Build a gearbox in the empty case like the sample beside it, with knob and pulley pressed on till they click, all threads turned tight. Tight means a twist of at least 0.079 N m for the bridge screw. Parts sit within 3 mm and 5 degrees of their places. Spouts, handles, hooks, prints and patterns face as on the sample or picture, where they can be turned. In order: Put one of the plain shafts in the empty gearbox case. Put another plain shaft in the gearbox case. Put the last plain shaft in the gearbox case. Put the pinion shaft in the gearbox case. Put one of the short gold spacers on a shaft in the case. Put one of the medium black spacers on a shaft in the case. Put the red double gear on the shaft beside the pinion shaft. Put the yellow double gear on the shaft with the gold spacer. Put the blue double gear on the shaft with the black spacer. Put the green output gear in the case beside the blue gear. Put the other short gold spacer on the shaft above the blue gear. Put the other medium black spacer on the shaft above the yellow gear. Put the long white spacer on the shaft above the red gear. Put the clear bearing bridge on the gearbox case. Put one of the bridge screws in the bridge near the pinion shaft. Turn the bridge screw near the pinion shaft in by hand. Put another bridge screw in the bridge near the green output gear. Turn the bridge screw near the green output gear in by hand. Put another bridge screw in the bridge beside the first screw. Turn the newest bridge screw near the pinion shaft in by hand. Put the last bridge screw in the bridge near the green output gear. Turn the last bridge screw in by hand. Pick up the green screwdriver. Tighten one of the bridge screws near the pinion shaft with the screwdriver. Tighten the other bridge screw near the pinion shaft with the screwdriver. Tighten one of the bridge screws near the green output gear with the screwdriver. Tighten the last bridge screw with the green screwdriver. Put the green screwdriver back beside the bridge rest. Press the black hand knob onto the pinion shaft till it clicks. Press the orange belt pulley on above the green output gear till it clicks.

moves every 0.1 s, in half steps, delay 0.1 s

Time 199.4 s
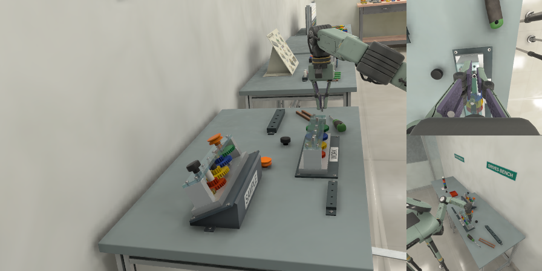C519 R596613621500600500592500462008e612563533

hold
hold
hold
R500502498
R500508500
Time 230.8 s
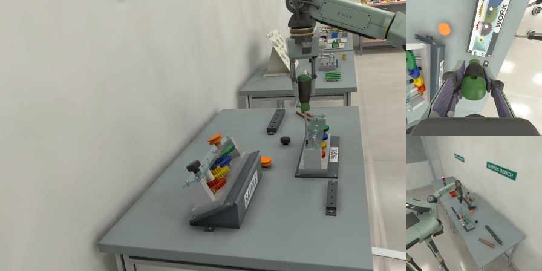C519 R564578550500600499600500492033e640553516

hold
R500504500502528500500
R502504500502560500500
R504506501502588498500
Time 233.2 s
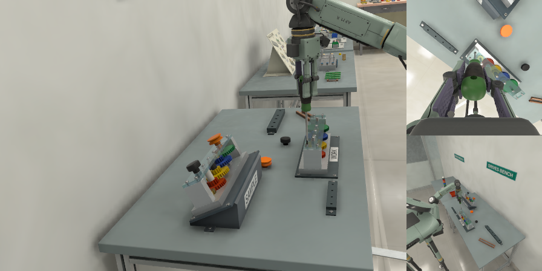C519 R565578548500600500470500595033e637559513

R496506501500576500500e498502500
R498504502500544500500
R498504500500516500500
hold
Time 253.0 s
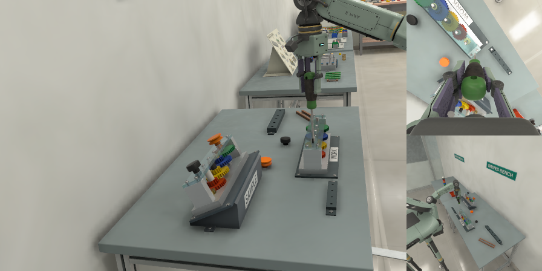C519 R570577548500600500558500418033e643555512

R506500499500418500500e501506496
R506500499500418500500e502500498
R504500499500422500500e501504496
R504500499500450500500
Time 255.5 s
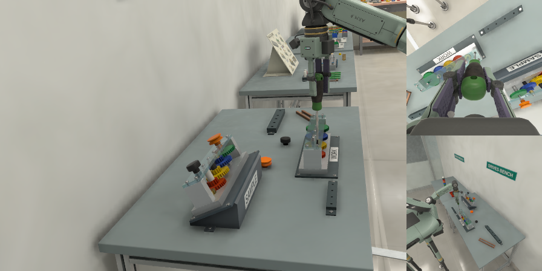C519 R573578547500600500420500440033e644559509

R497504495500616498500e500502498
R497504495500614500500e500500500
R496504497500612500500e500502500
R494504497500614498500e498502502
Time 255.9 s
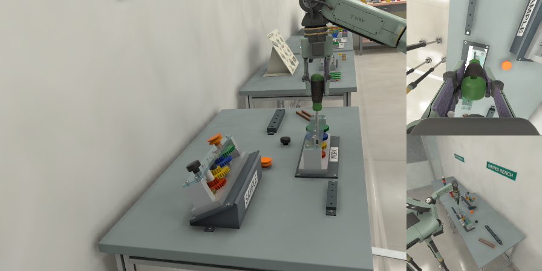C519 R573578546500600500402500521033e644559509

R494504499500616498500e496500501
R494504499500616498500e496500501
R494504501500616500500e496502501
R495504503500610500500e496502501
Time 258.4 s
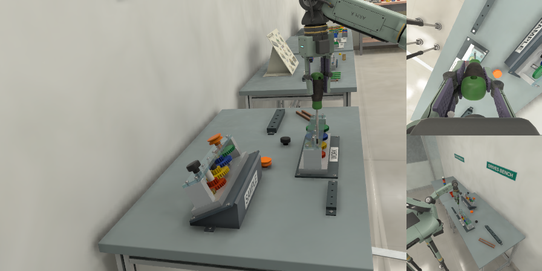C519 R573577546500600500406500465033e645557510

R501498506500388500500e500498502
R499498504500386500500e496500501
R497500504500384500500e498498502
R497500504498386500500e497498504
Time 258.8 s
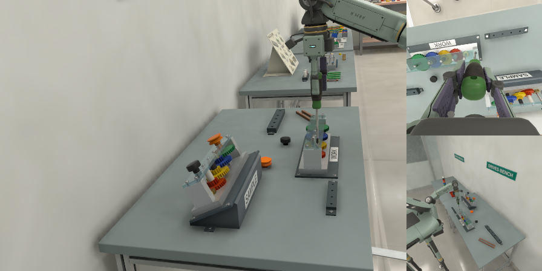C519 R573577547500600500465500406033e645556510

R497500504498386500500e495498503
R495500503500384502500e497496504
R493500503500386502500e497496504
R494500501500386500500e495500503
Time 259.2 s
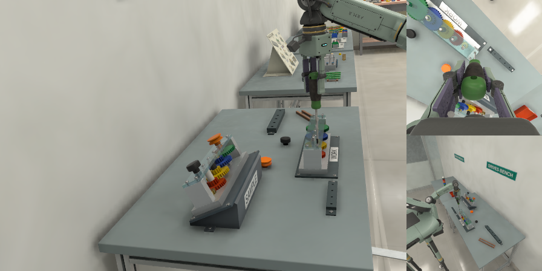C519 R573577548500600500548500412033e644556511

R494498499500388500500e492504501
R496500499500404500500
R498500500500426500500e502496502
R500506498498458500500
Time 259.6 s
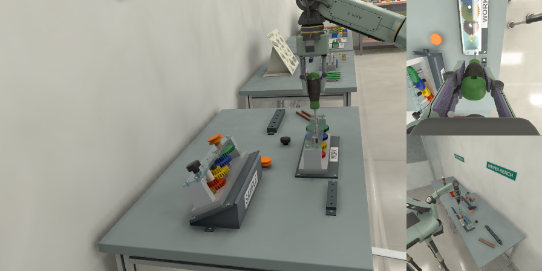C519 R571577548500600500596500473033e644555512

R500512500500490500500
R502508500500528500500
R502504502500558500500
R502504500500586500500e487522492
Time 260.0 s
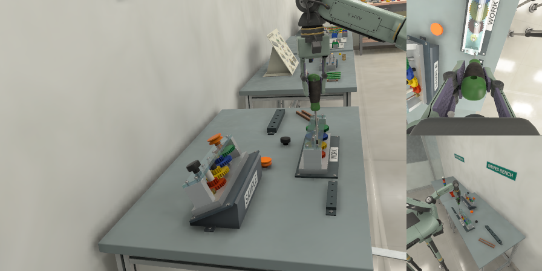C519 R572578548500600500599500483033e644556511

R504504501502604498500e497514493
R506504499502616500500e503506494
R504504499502616500500e505504495
R503504496502616498500e505502495
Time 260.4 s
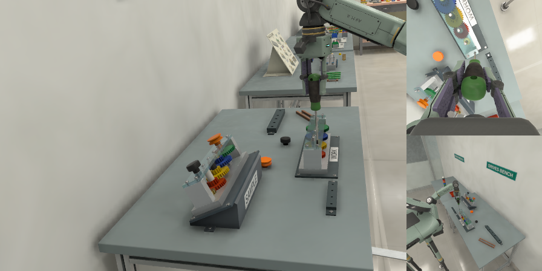C519 R573578548500600499562500422033e642559510

R503504496500618498500e505502497
R503504496500616500500e505502497
R503504496500616500500e505502497
R501504494502614498500e505502497
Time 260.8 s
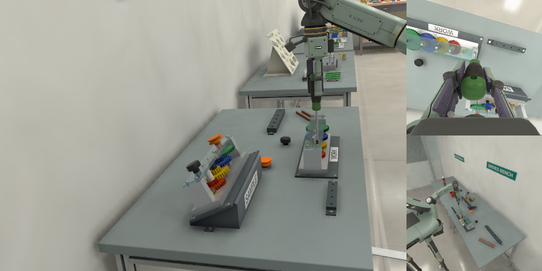C519 R573578548500600499482499402033e643559509

R501504494500618498500e505502497
R499504494500618498500e502502498
R497504495500616498500e500504498
R497504495500618498500e500502500
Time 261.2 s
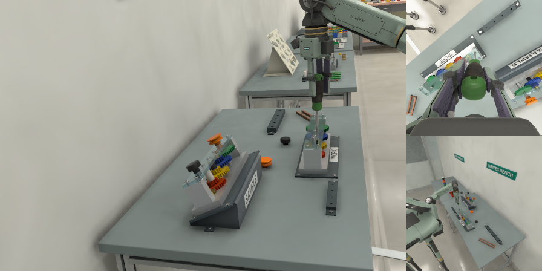C519 R573578547500600500414500448033e644559509

R497504495500618500500e500500500
R494504497500618500500e500500500
R494504497500618498500e496500501
R494504499500618498500e496502501
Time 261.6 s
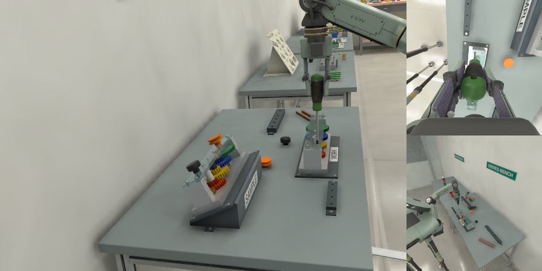C519 R573578546500600500405500531033e644559509

R494504499500618500500e496502499
R494504501500618500500e496502501
R493504503500614500500e496500501
R495504503500596500500e498500502
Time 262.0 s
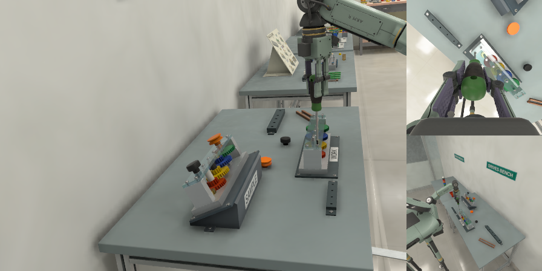C519 R572578546500600500462500593033e643559510

R498504502500574500500e500502500
R498504500502544500500
R498504500500516500500
R498504500500504500500
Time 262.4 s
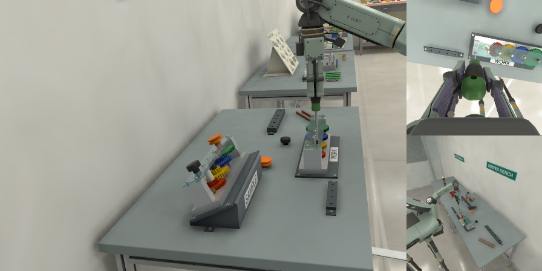C519 R571578546500600500515500599033e642559510

hold
hold
R500498500
R500494500500496500500e508488503
R500492498500472500500e515478507
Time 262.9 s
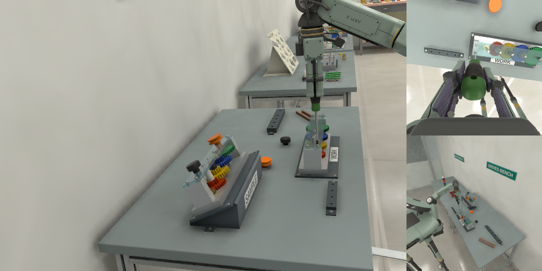C519 R571578546500600500517500599033e642559510

R503496496500444500500e515482505
R505500497500416502500e508494499
R502500498500398502500e503502496
R504498499500388500500e503502496
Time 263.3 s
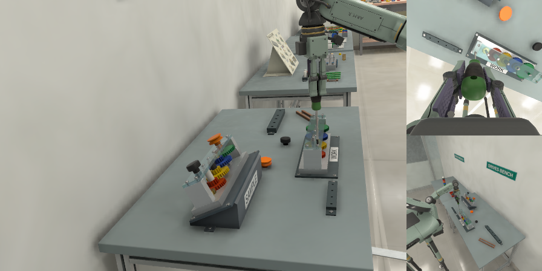C519 R571577546500600500478500598033e644556511

R506500499500388500500e502500498
R506500499500386500500e505502497
R506500501500386500500e502502498
R504500503500386500500e500504498
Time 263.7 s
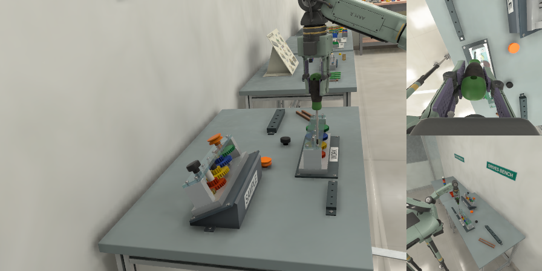C519 R572577546500600500412500548033e645557510

R504500503500386500500e500502498
R503498505500384500500e500500500
R503498505500386500500e502498500
R501500506500386500500e498500500
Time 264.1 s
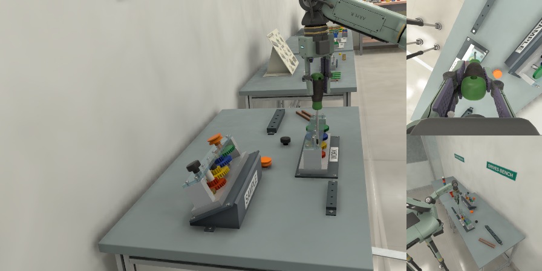C519 R573577546500600500406500465033e645557510

R499500506500384500500e498500502
R499500506500388500500e498500502
R499500504498388500500e498498502
R497498504498384500500e499496504
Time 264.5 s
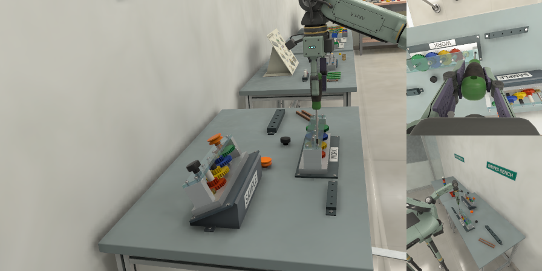C519 R573577547500600500464501407033e645557510

R495500503500384502500e497498504
R495500503500384502500e496502501
R496500501500388500500e497496504
R494500501500384500500e497494504
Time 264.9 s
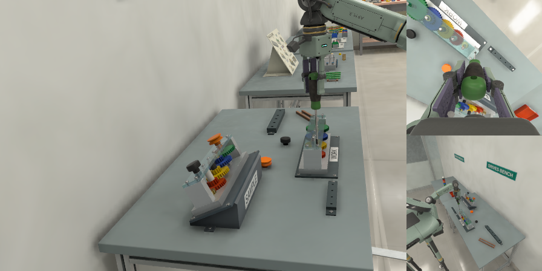C519 R573577548500600500547500412033e644556511

R494498499500388500500e494500501
R496498499500404500500e496502501
R498502500500428500500e498504500
R500506500498458500500
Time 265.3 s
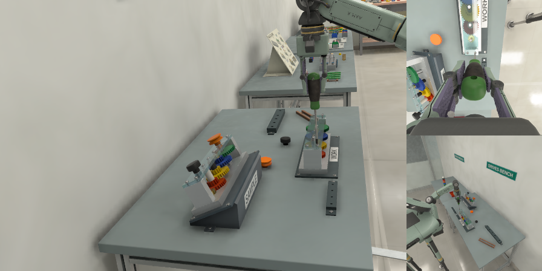C519 R571577548500600500596500473033e644556511

R500510500500490500500
R500508500500526500500
R502506500500558500500
R502506500502588500500e489522492
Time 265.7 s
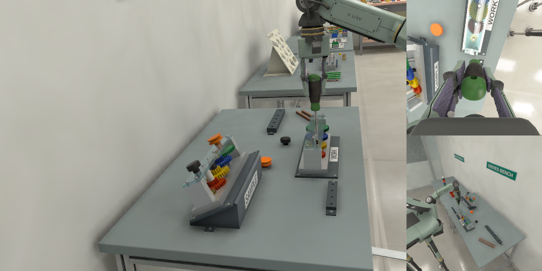C519 R572578548500600500599500483033e643557511

R504506501502606498500e499512494
R504506499502616500500e503506494
R504506499502616500500e505504495
R505506497502616498500e505504495
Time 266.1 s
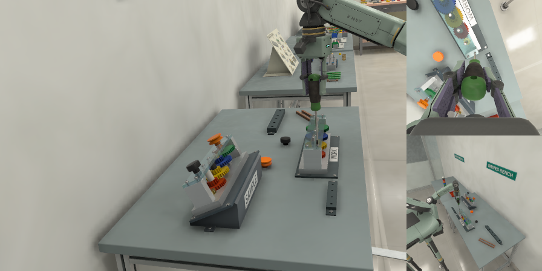C519 R572578548500600499562500422033e642559510

R503506496500618498500e505504495
R503506496500618498500e505504495
R503506496500616498500e505502497
R501506494500618498500e505502497
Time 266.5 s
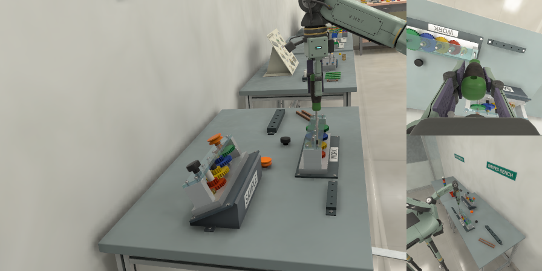C519 R573578548500600500482500402033e643559509

R499506494502616498500e503504496
R499506494500616498500e502504498
R497506495500616498500e502502498
R497506495500618498500e500502498
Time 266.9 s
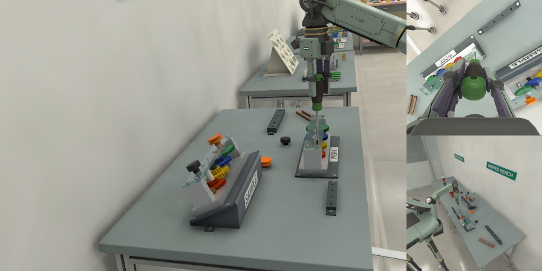C519 R573578547500600500414500449033e644559509

R495506495500616498500e498502500
R494506497500620498500e498504500
R494506497500618498500e498502500
R494506499500614500500e498502500
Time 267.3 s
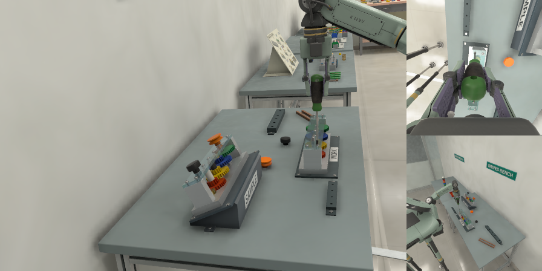C519 R573578546500600500406500533033e643559509

R494506499500618500500e498502500
R494506501500618498500e496502501
R494506501500612498500e496502501
R495506503500598500500e498502500
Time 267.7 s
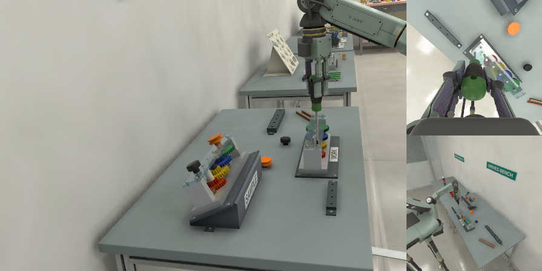C519 R572578546500600500462500593033e643559509

R498506502500576500500e498504500
R498506502500544500500
hold
hold
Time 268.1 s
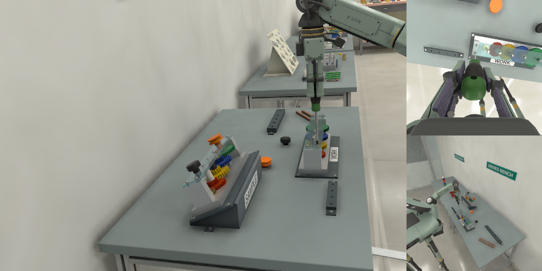C519 R571578546500600500516500599033e642560510

hold
R498498498e506494501
R498494498500496500500e508486503
R500492498500472500500e511484504
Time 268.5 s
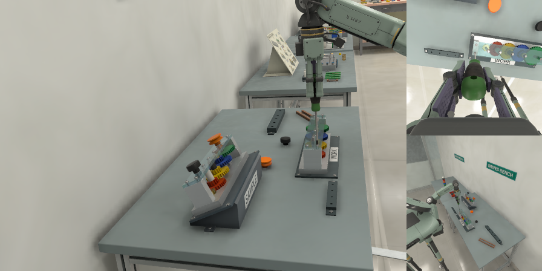C519 R571578546501600500517500599033e642559510

R502494498500444502500e513484504
R505498497500416500500e510494500
R505500497500396500500e506496499
R504500499500388500500e505500497
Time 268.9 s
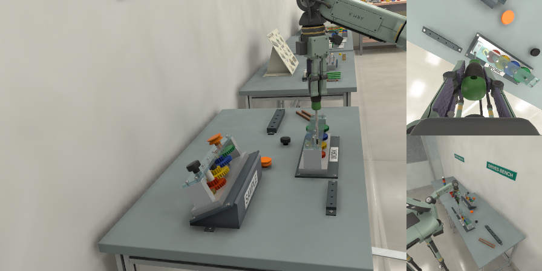C519 R571577546500600500469500595033e644556511

R506500499500384500500e503502496
R506500501500384500500e503504496
R504500501500388500500e500504498
R504500503500388500500e500504498
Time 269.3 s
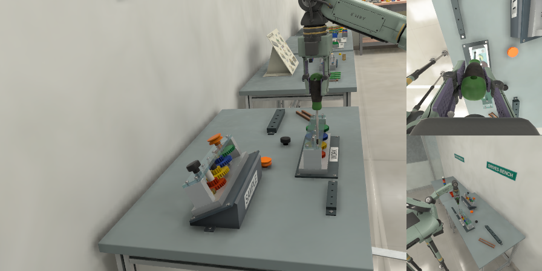C519 R573577546500600500408500539033e645557510

R506500503500386500500e500502498
R503500505498386500500e502498500
R503498505498384500500e502496502
R501498506500384500500e498500502
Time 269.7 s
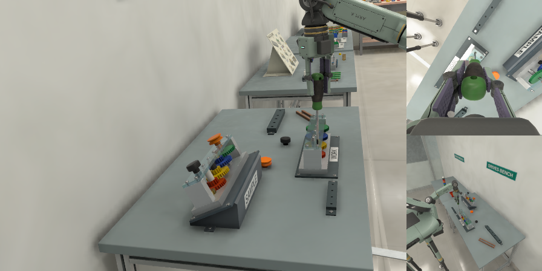C519 R573577546500600500410500457033e645557510

R499500506500384502500e500500500
R499500504500386500500e498500502
R499500504500386500500e498500502
R497500506500388500500e498498502
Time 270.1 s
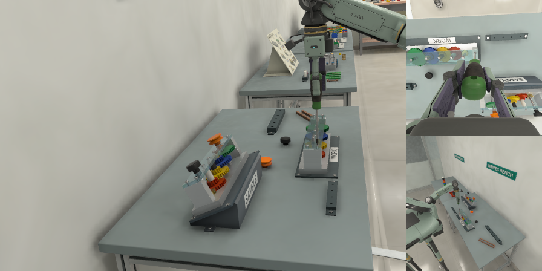C519 R573577547501600500474500403033e645557510

R495500505500386500500e498498502
R495498503500386500500e497498504
R496500501498384500500e497498504
R494500499498386500500e497498504
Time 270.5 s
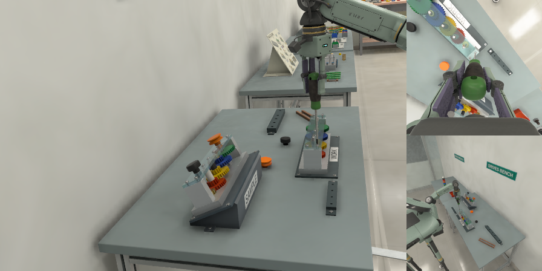C519 R572577548500600500557500418033e644556511

R494500499500390502500e496500501
R496498499500404502500e496502499
R498500500500428500500
R498506500500458500500
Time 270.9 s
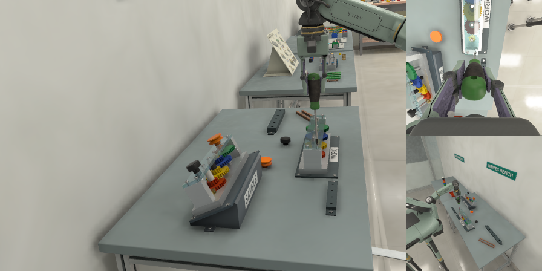C519 R571577548500600500598500478033e644556511

R500512500500490500500
R502508500500526500500
R502506500502556500500e493516493
R502506500502586500500
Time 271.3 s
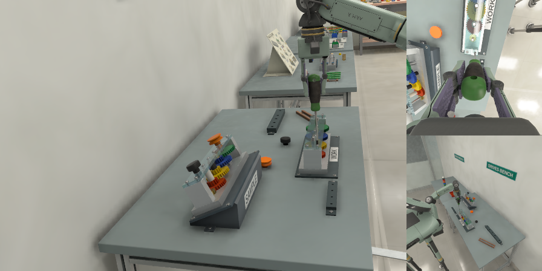C519 R572578548500600500597500477033e644556511

R504506501500608500500e488524490
R504506501500614498500e497512493
R504506499502616498500e503506494
R505506497502614498500e505506495
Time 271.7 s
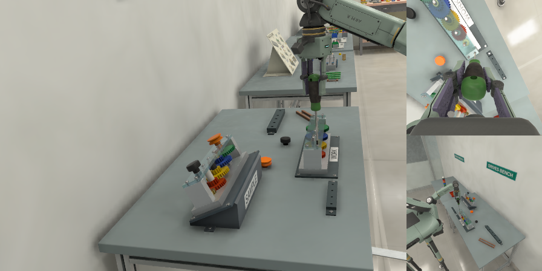C519 R573578548500600499553499415033e642559510

R505506497502616498500e505506495
R503506494502616498500e505504497
R501506494502616498500e505502497
R501506494500616498500e503502496
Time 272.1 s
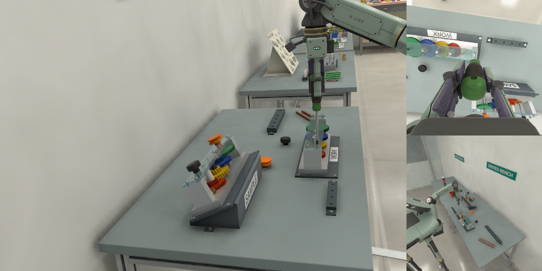C519 R573578547500600500470500405033e643559509

R501506496500614500500e503504496
R499506496500618498500e502504498
R497506493500616498500e500502500
R497506495500616498500e500502498
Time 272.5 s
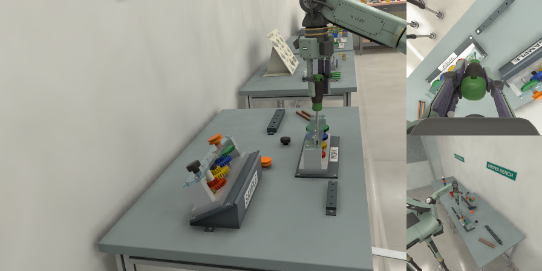C519 R573578546500600500409500459033e644560509

R497506495500616498500e498502498
R494506497500618498500e498502500
R494506497500618498500e496502501
R494506499500616498500e496502501
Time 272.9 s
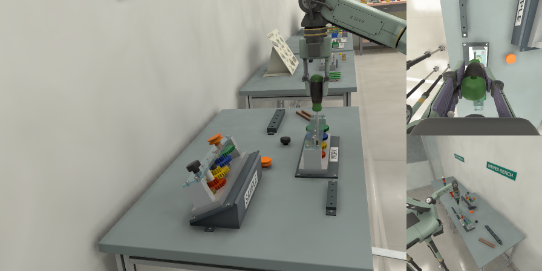C519 R573578546500600500409500542033e644559509

R494506499500618500500e496502499
R494506501500616500500e496502499
R494506501500614498500e496502501
R496506501500596500500e496502501
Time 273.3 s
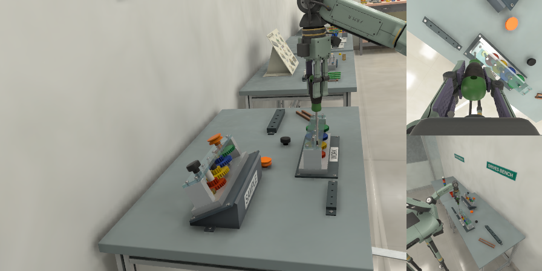C519 R571579546500600500473500596033e643559509

R498506502500574500500e498504500
R498506500500544500500
hold
R498506500500504500500
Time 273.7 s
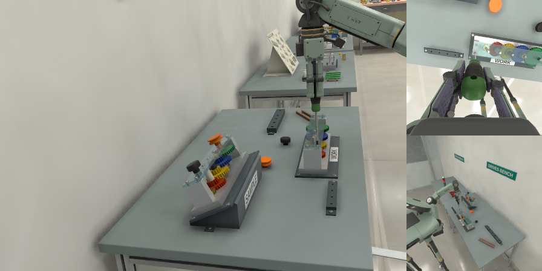C519 R571579546500600500517500599033e642560510

hold
R500504500
R500498498e506494501
R500492498500496500500e508488503
